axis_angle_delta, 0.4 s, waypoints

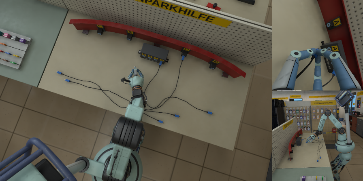R 546 80 73, 80 33 -51, 56 -71 42, 4, tips 0 -12 145, 3 1 144, -12 8 145. Base. Camera 275 -9 1193, 13 4 -99, 30 -95 0

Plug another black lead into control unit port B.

position: 3.8 -4.7 -0.5; rotation: 0.04 -0.23 -0.97 17.3; gripper: 0.6; thumb: -0.1 2.0 -1.2; index: -1.0 -0.7 -0.7; middle: 2.3 -2.1 -2.0
